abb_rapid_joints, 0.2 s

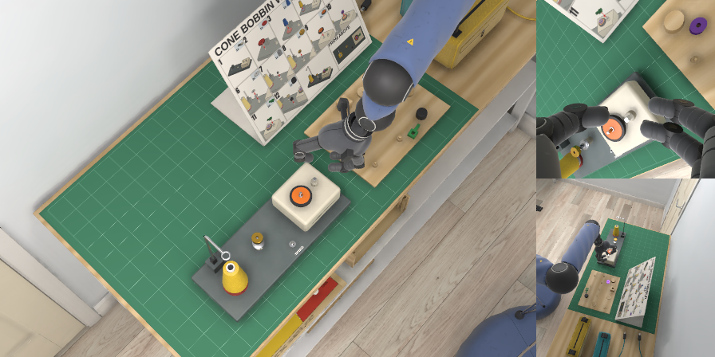R joints 109 40 -117 118 -62 -16 -34, 776 -171 979, 40 5 -91, -86 -31 -40, 41, tips 0 -31 158, 15 36 163, -15 29 160. Torso joints 716. Base. Camera 603 506 2366, 18 -39 -90, -95 -30 -6
MoveAbsJ [108.8,39.7,-116.7,118.0,-62.0,-16.4,-33.8], vmax, fine, tool0;
g_MoveTo 40.6;
Set_thumb [0.0,-30.6,158.4];
Set_index [15.2,35.8,162.6];
Set_middle [-15.2,29.1,160.0];
Set_torso [716.3];
Set_base [0.0,0.0,0.0];

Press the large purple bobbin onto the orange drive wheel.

MoveAbsJ [109.4,45.1,-119.6,123.5,-60.4,-26.7,-47.9], vmax, fine, tool0;
g_MoveTo 36.3;
Set_thumb [0.0,-29.0,158.3];
Set_index [15.2,30.8,161.6];
Set_middle [-15.2,28.1,160.0];
